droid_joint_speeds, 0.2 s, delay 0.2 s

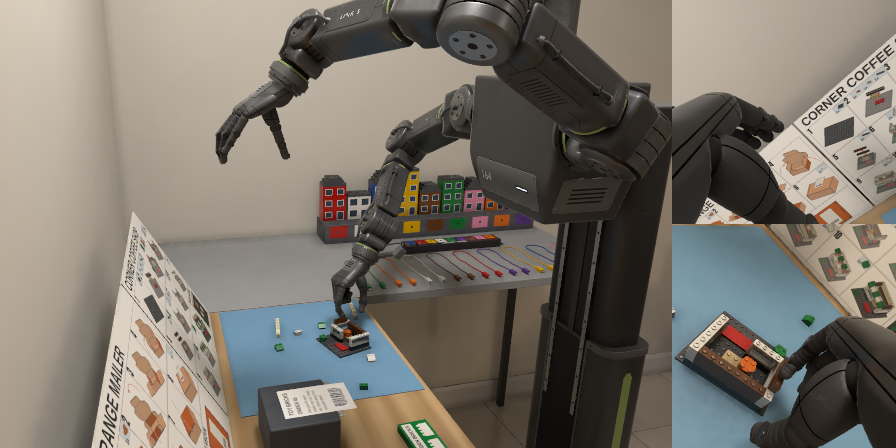R joints 9 73 -62 124 5 -34 68, 331 -234 855, -3 11 -99, 95 30 0, 26, tips 12 12 105, 12 66 104, 6 37 62, -8 33 55, -18 33 50. L joints 123 12 -110 87 88 -69 76, 567 -21 1250, 0 0 -100, -100 0 0, 81, tips 13 10 103, 18 -89 104, 3 -90 105, -11 -90 102, -24 -88 86. Torso joints 835. Base. Camera 697 898 1412, -27 -92 -29, -96 27 1

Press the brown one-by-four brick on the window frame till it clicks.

[0.00, 0.06, 0.02, 0.10, 0.02, -0.05, 0.01, 0.67, 0.000, 0.000, 0.000, 0.000, 0.003, 0.005, 0.000, 0.000, 0.000, 0.000, 0.000, 0.000, 0.000, 0.000, 0.000, 0.01, 0.02, 0.00, 0.04, -0.01, 0.00, 0.02, 0.00, 0.000, 0.000, 0.000, 0.000, 0.000, 0.000, 0.000, 0.000, 0.000, 0.000, 0.000, 0.000, 0.000, 0.000, 0.000, 0.001, 0.000, 0.000, 0.00]
